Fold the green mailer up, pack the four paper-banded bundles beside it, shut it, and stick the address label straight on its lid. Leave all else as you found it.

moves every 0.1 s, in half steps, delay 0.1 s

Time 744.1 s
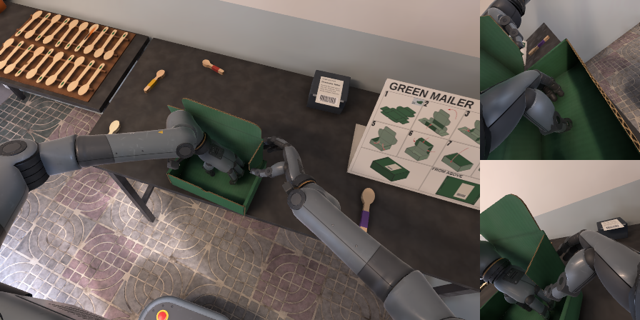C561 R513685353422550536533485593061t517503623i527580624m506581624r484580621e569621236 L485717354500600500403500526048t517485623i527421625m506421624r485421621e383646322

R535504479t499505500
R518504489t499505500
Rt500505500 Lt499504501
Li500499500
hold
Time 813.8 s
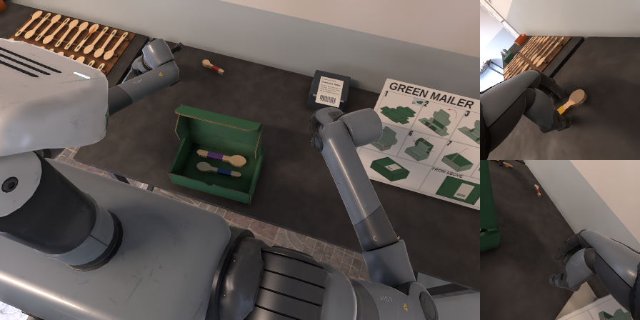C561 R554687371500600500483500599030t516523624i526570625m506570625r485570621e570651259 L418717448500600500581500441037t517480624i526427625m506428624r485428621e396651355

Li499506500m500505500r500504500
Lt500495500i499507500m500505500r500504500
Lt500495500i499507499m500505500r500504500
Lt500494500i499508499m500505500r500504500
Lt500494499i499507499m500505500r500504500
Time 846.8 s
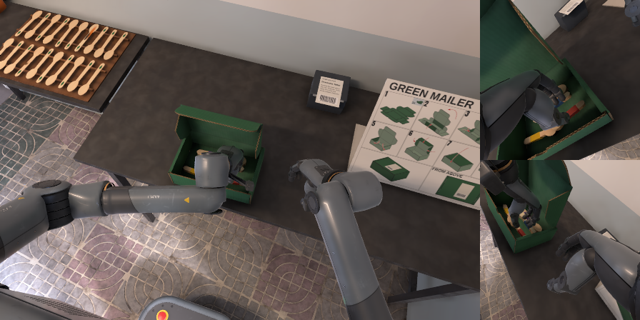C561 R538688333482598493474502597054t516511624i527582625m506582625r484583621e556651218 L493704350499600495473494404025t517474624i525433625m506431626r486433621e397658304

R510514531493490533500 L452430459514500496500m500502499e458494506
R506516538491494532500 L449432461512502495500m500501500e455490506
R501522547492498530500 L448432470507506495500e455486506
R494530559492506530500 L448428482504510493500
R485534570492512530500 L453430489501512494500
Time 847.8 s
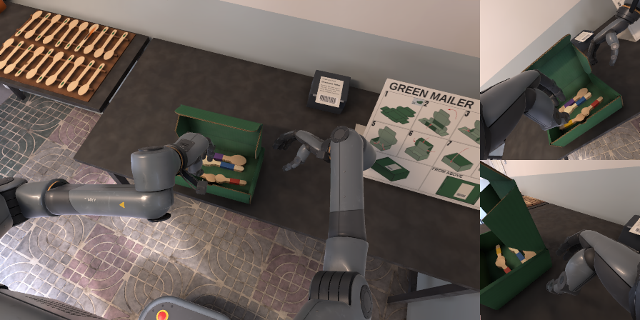C561 R527701364437576483474500597056t516510624i527582625m506583625r484583621e542650258 L476676342507600505467507406024t517474624i525433625m506433625r486433621e376655304

R433502508
R457494498
hold
hold
hold
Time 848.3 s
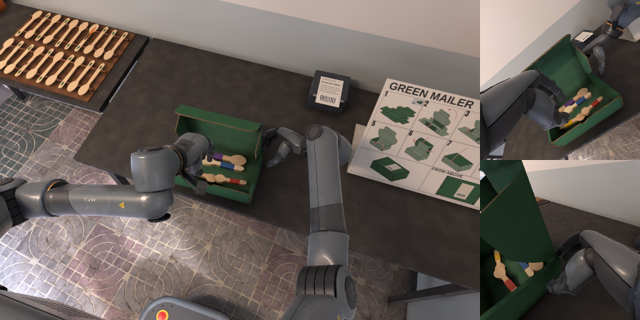C561 R517704367438576483475501597056t516510624i527582625m506583625r484583621e537652262 L475676342507600505467507406024t517474624i525433625m506433625r486433621e376655304

hold
hold
L499502495
L499504495
R489484498 L499504495
hold
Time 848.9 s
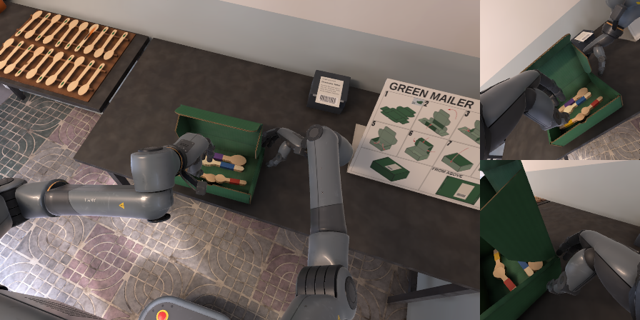C561 R518704367438576483475501597056t516510624i527582625m506583625r484583621e537652261 L475676342507600505467507406024t517474624i525433625m506433625r486433621e376656304

hold
R489484496
L498480496t500505500i500495500m500494500r499494500
L494442494t500511500i501489500m500489500r499489500
L493414492t500516500i501485500m500485500r499484500e522470534
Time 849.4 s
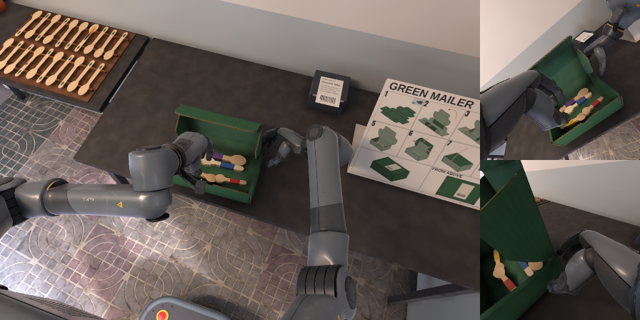C561 R518704367438576483475501597056t516510624i527582625m506583625r484583621e537652262 L475673342507600505467507406030t517476624i526430625m506430625r485430621e376655304

L493408489t500518500i502483500m500483500r498483500e527466537
R488482497 L497412501502502501500t500518500i502483500m500483500r498483500e532466537
L509418521504502498500i501488500m500488500e536464537
L520428541501504498500
L529448554496506500500
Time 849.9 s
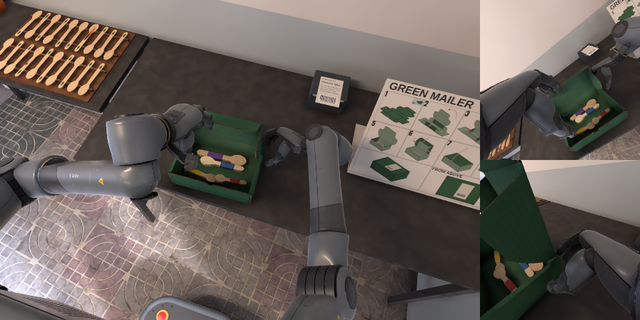C561 R517704367438576483475501597056t516510624i527582625m506583625r484583621e537652262 L475648345509599506466509406078t517500624i528406625m506406625r483406621e381648312

L537472563490506501500r500499500
L544498572484506507500
L548520574480506511500
L551540568478506515500
L552552562477508519500
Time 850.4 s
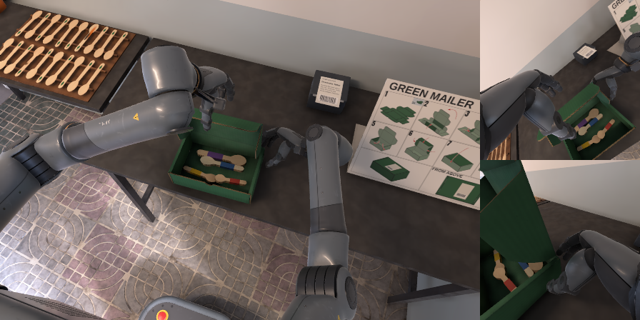C561 R518704367438576483475501597056t516510624i527582625m506583625r484583621e537652261 L486646364502600491461492408080t516501624i528405625m506405625r483405621e395638319

L551558559477508519500
L539546545483506513500
L515524518494502506500
hold
hold
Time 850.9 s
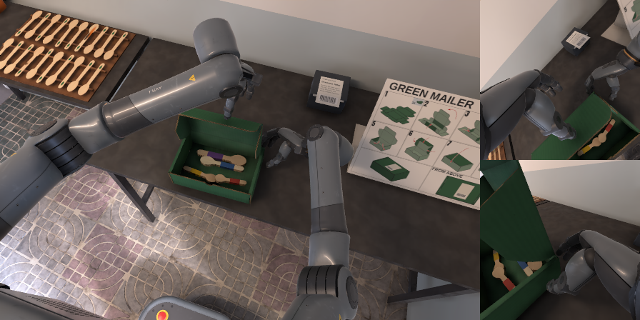C561 R518704367437576483475501597056t516510624i527582625m506583625r484583621e537652261 L496656375489596476458474413080t516501624i528405625m506405625r483405621e411628321

L496502495500500500500
hold
hold
L475476467509496492500t500496500i499505500m500505500r500505500
L447450435519492483500t500490500i499511500m500511500r501511500
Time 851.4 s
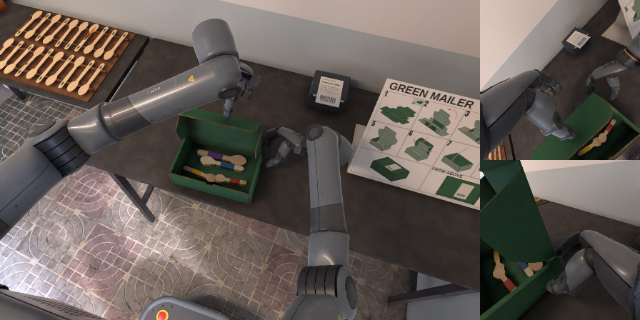C561 R518704368437576483475501597056t516510624i527582625m506583625r484583621e537652261 L495655374489597477459475413079t516501624i528405625m506405625r483405621e411628321

R484480495 L434442423521490480500t500490500i499512500m500512500r501512500e427534495
L436448419522490482500t500491500i499511500m500512500r501512500
L444468412524492486500t500491500i499512500m500512500r501512500
R493488496504498500500 L451494409524492491500t500491500i499512500m500512500r501512500
R493488496 L453532422515494497500t500491500i499511500m500511500r501511500
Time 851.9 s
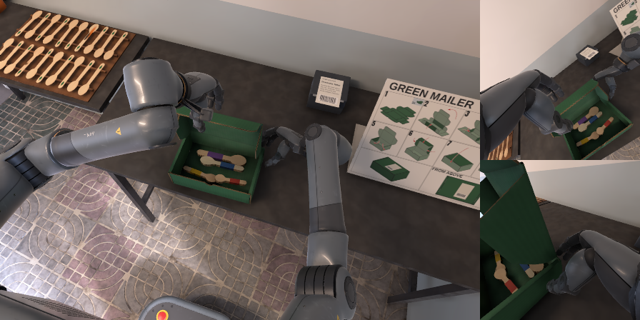C561 R517704368438576483475501597056t516510624i527582625m506583625r484583621e537652262 L480643354508600499464502407046t517487624i526424625m506424625r485424621e390640318

L453564441506496501500t500491500i499506500m500506500r500505500
L458586464501498505500t500497500i500501500m500501500r500503500
L466594483499498506500t501491498i499507499m500504499e457522471
L475600499498498508500t500498500i500501500m500501500e463514476
L481602512498500508500t500496499i500503499m500502499
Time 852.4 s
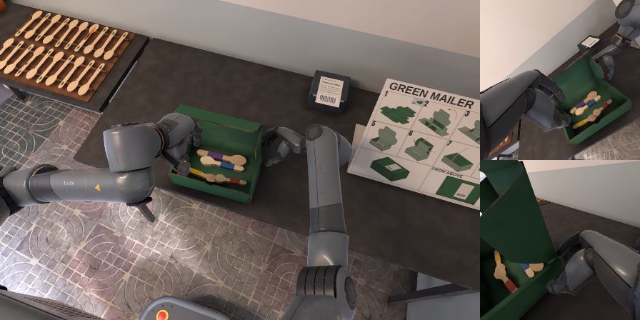C561 R517704367438576484475500597056t516510624i527582625m506583625r484583621e537652261 L468662344506600504467506406025t517475623i525435625m506433624r486432621e374651308

L485602522496500507500t501487497i500505498m500503499
L487602527496500507500t500498500i500498500m500499500
L493598535494502506500
L500588539494504503500m500498501
L502556524496502500500
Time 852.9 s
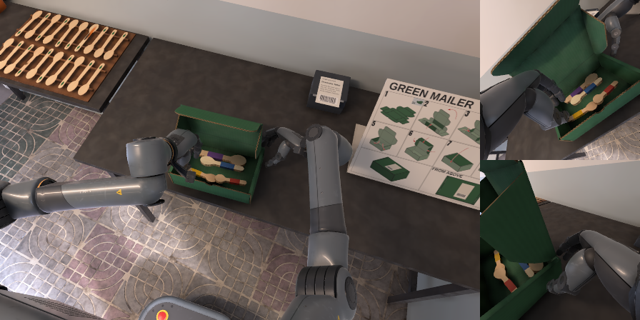C561 R517704367438576484475501597056t516510624i527582625m506583625r484583621e537652261 L465689352499600500466500406022t517472623i525434624m506433624r486432621e369655302

L501520505498500499500
Lt500501500
R489482496
hold
hold
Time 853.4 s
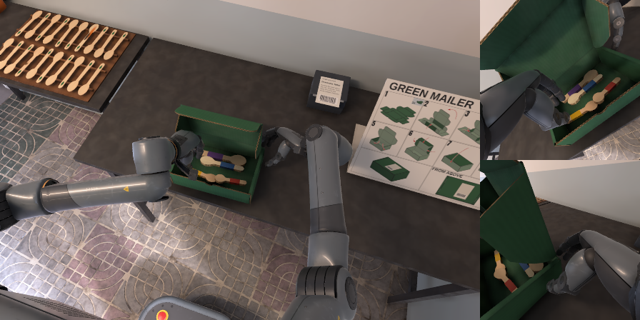C561 R517704367438576484475500597056t516510624i527582625m506583625r484583621e537652261 L465693354500600498466498406024t517473623i525433624m506433625r486432621e369656301

Le515490518
L501500498
hold
hold
hold
L510544506496500502500
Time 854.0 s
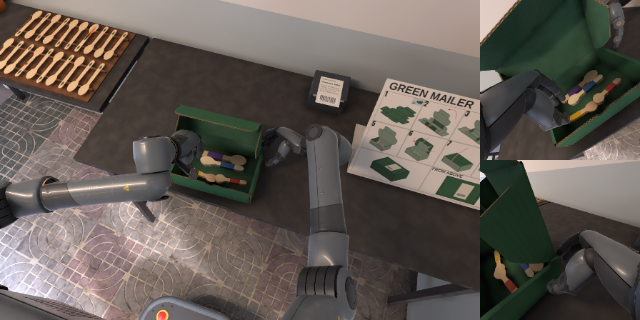C561 R517704367438576484475500597056t516510624i527582625m506583625r484583621e537652261 L466693354500600498465498406024t517473623i525433624m506433625r486432621e369655302

L519584515492500502500
L514590512492500502500
L504576505494500503500
L496560500
L493544496
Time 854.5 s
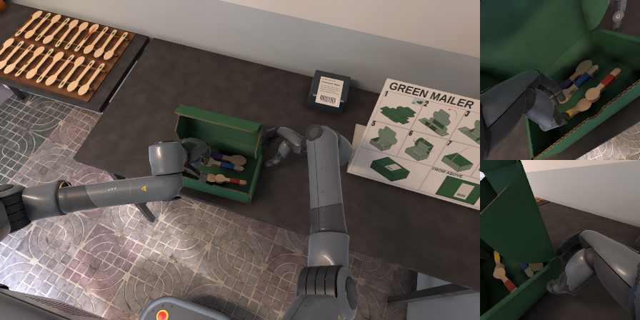C561 R517704368438576484475501597056t516510624i527582625m506583625r484583621e537652261 L468711357497600492466492406024t517474623i525433624m506433625r486432621e375658301

L495524497
L498512496
hold
R491488499
hold
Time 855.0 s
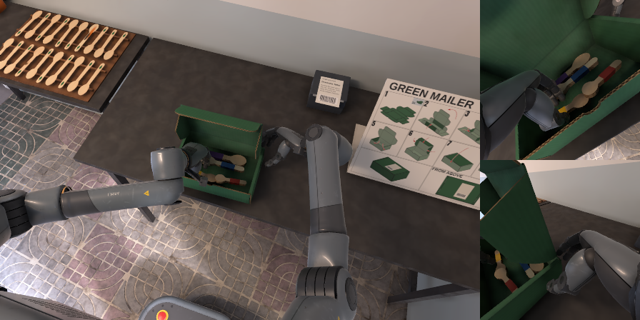C561 R517703367438576484475500597056t516510624i527582625m506583625r484583621e537652261 L468715357497600493466493406024t517474623i525433624m506434624r486432621e375659299

Lm500498501
Lt500496500i500504500m500503500r500505500
Lm500504500
Lt500496500i500504500r501506500
Lt500496500i500504500m500503501r501506500
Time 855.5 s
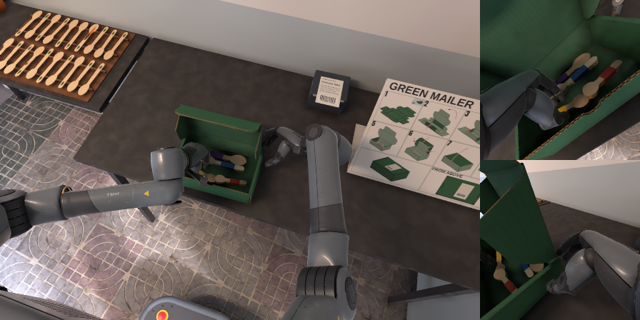C561 R517703367438576484475500597056t516510624i527582625m506583625r484583621e537652261 L467715357498600494466493406019t517471623i525436625m506437624r486436621e375659299

Lt500496500i500504500m500503501r501506500
Lt500496500i500504500m500503501r501506500
Lt500501500i500505500m500499500r501506499
Li500504500r500500499
hold
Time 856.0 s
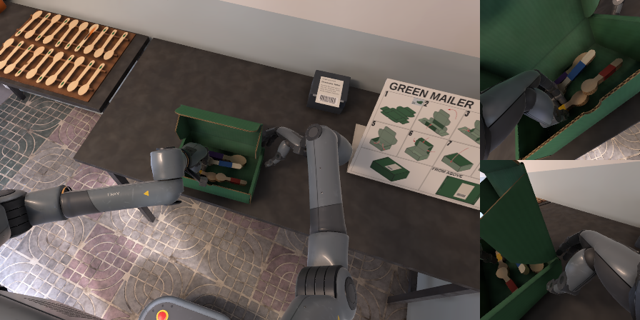C561 R517703367438576484475500597056t516510624i527582625m506583625r484583621e537652261 L467716357497600493466493406010t517468624i525441625m506442624r487444622e375660299

Lt501489497i500503498m500501500r500501500
Lt502479494i499508497m500504500r500501500
Lt503472489i499513494m500506498r500503499
Lt503474490r500504498
Li499514494m500506497
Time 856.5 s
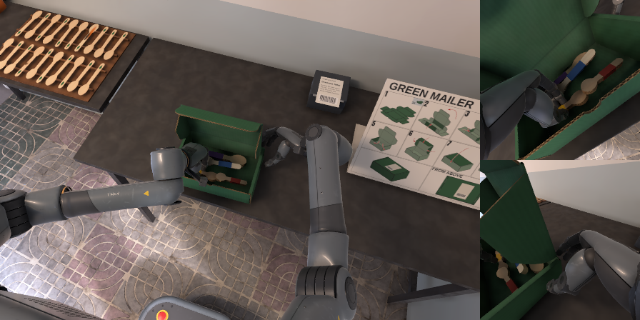C561 R517703367438576484475500597056t516510624i527582625m506583625r484583621e537652262 L467716357497600493466492406007t517466623i524442624m506443624r487444621e375660299

Lr500503499
Lm500506498
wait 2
L501502494
L502498492
L507498492
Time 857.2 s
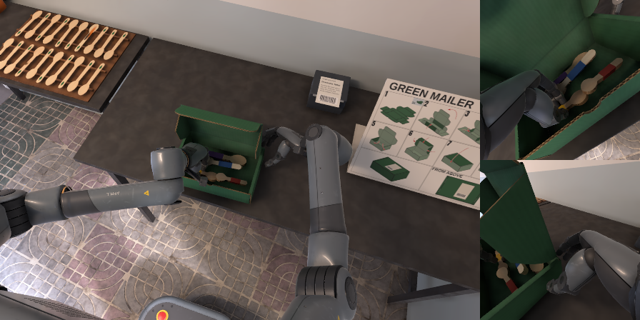C561 R517704367438576484475500597056t516510624i527582625m506583625r484583621e537652262 L467716357497600492466492406007t517466623i524443624m506443624r487445620e375659299

L508498493t502482494i499510496m500505498r500502499
L506502494
L503508495m500503499
Lt503486495i499509497m500504499
Lt503485494m500505498
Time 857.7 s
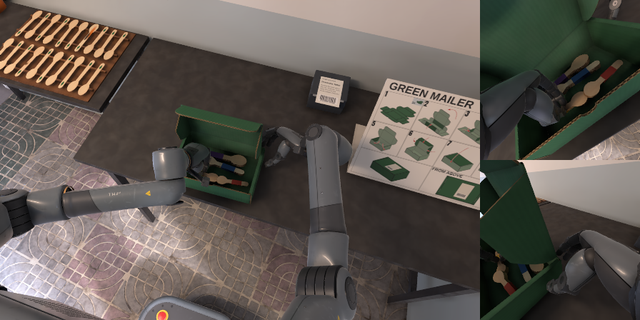C561 R517704367438576484475500597056t516510624i527582625m506583625r484583621e537652262 L469715356497600492466492406000t516460622i524445623m506444624r487446620e376660300

Lt503484494i499510497
Lt503482493i499511496m500506498
Lt503486495i499509497m500505498
L499508495t501495499i500503499m500501500r500501500
L499506495t500501500i500499500m500499500r500499500
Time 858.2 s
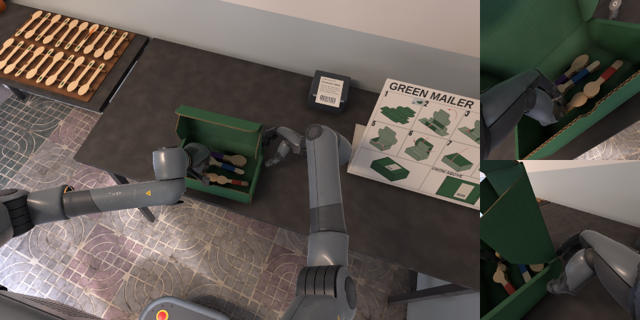C561 R517704368438576484475500597056t516510624i527582625m506583625r484583621e537652262 L469714356497600492466492406000t516460622i524445624m506444624r487446620e376660300

L500504493t500502500i500498500m500498500r500498500
L499498495t500503500i500498500m500498500r500497500e518490517
L500470496t500503500i500498500m500498500r500497500e515482522
L502436497503500499500t500507500i501494500m500494500r499493500e511480525
L504418481509496496500t500507501i501494500m500494500r499493501e508486518
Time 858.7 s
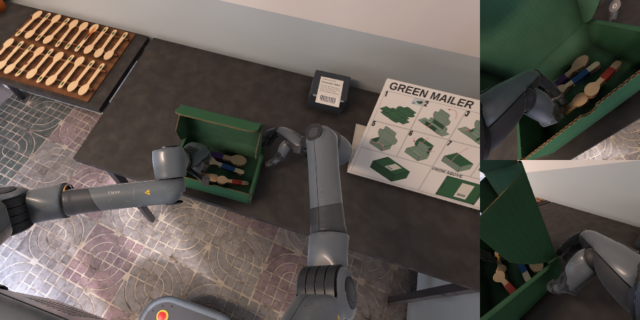C561 R517704368438576483475501597056t516510624i527582625m506583625r484583621e537652262 L469710356497600492466492406005t516463622i524442624m506441624r486443620e375657301

R489484496 L505412464515492495500t501506501i501495500r499494501
L507414448516492496500t501504501i500497500m500498500
L508416442515492495500m500499500r500498500
L516414449508500493500
L520416461502510492500t500501500e520484525
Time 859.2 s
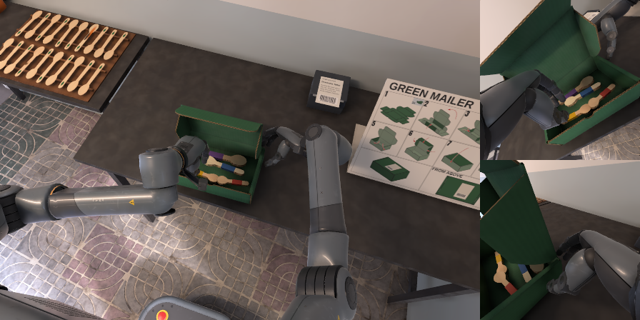C561 R517703367438576484475500597056t516510624i527582625m506583625r484583621e537652261 L471688347503600504471505404018t517470623i525436624m506435624r486435621e373658301

L515446478
L505482491501504498500
hold
hold
hold
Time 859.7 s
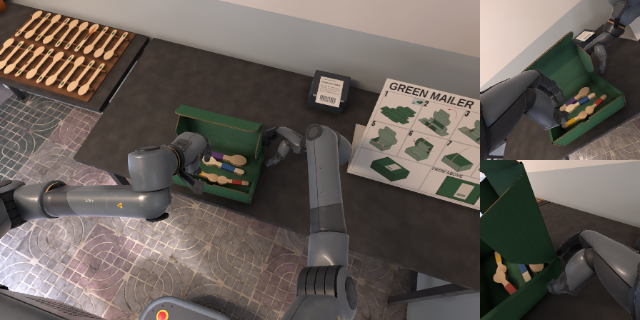C561 R517704368438576484475500597056t516510624i527582625m506583625r484583621e537652261 L474676343507600505467507406019t517471623i525435624m506435624r486435621e374656303

hold
hold
L499504497
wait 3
R490488490 L500462493t500507500i501493500m500494500r499494500
R488492484 L499422490t500512500i501488500m500488500r499488500
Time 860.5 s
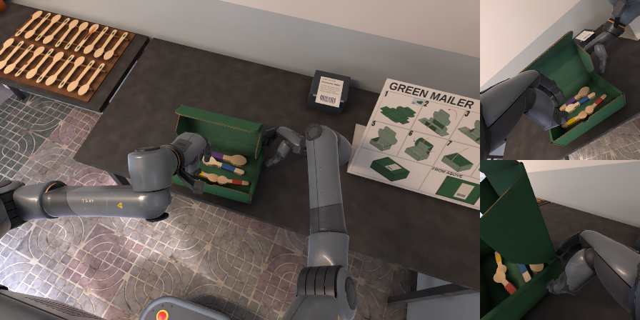C561 R517704367438576484475500597056t516510624i527582625m506583625r484583621e537652261 L474676343507600505467507406020t517471623i525435624m506435624r486434621e374656303

L501406487t500516500i502484500m500484500r499487501
R493490492 L502408489t500518500i502483500m500482500r499485501e538466538
L507412508501502498500t500518500i502483500m500482500r499483500e537460540
L514422531502504497500t500514500i501487500m500487500r499485499
L525440549498504499500
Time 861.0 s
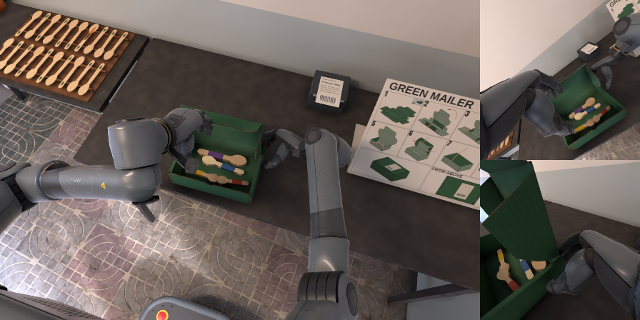C561 R516704366438577484475500597056t516510624i527582625m506583625r484583621e537653259 L475651344509599506466508406070t517496623i528410625m506409625r484411622e381650310

L533458558495504501500
L542484568488506505500r500499500
L546508573482508508500
L550532570478508515500
L550548566477506517500
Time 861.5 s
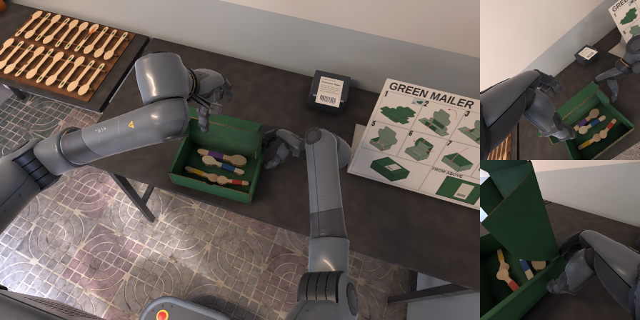C561 R517704366438577484475500597056t516510624i527582625m506583625r484583621e537653259 L485645362504600493461495408080t517502623i528406625m506405625r483405621e394640318

L552556562477506519500
L547554555478508518500
L528534532487504511500
hold
R490488497503498499500 L496504495
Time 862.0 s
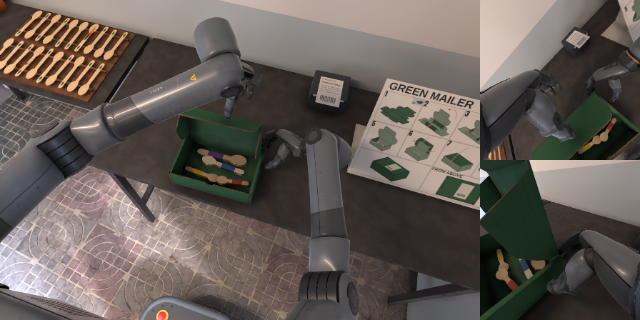C561 R517704366438576484475500597056t516510624i527582625m506583625r484583621e537653259 L496656375488596475459472413080t517501623i528406625m506405625r483405621e412629321

hold
hold
R493490496
hold
hold
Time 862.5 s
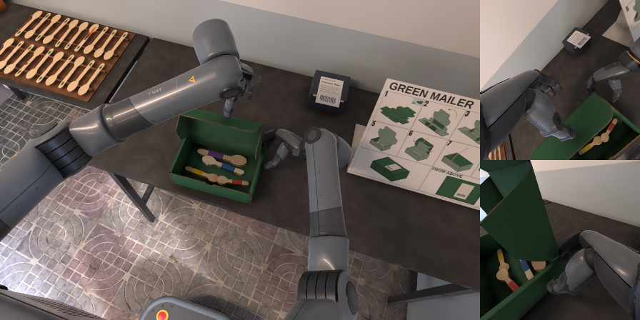C561 R517704366438576483475500597056t516510624i527582625m506583625r484583621e537653260 L496656375489596476459474413080t517501623i528406625m506405625r483405621e412629320

hold
hold
hold
hold
L497516482496502502500
R492490493 L492530470494500503500
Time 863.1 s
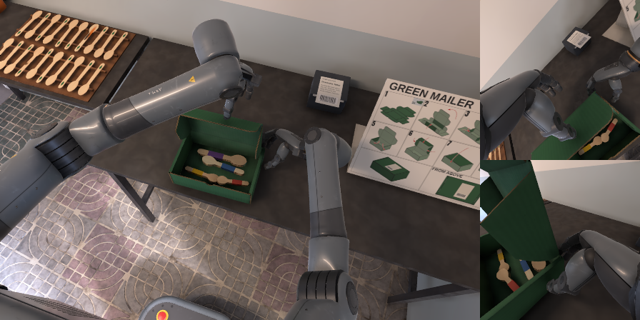C561 R517704366438577484475500597056t516510624i527582625m506583625r484583621e537653259 L496656375489596476459474413080t517501623i528406625m506405625r483405621e412629320

R491490492 L490538464491500504500
R491490492 L491540463491500504500
L491544460491500504500
L491546460492500502500
L489550459495500501500e501514494
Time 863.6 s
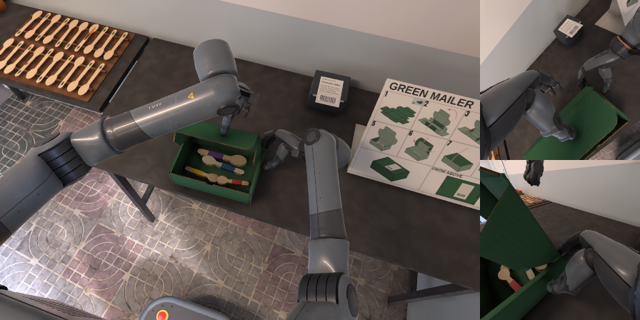C561 R516704365438577484475500597056t516510624i527583625m506583625r484583621e537654259 L493666367485594469460466415080t517502623i528406625m506405625r483405621e410635318

L488550461500500500500
L490550469515500495500t501497501
L493552475525500489500t500496501
L495556488519500490500
L499556502509500496500t500492502
